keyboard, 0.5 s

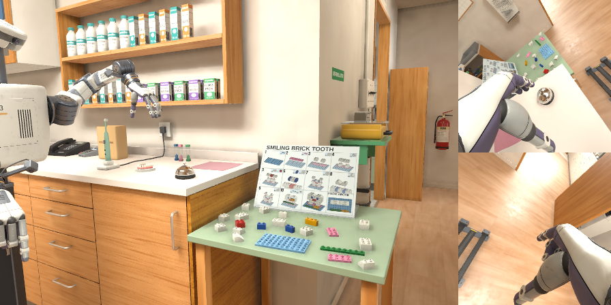R -488 305 719, 0 100 0, 78 0 -62, 72, tips 15 -12 123, 15 105 124, 6 44 74, -10 40 66, -22 39 60. L -353 26 1389, 0 100 0, -88 0 48, 96, tips 15 12 123, 21 -106 124, 4 -106 125, -13 -107 122, -28 -104 102. Base. Camera 447, 0 14 99, 100 3 0

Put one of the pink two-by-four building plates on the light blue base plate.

R> x1 B 71 -3 8.1
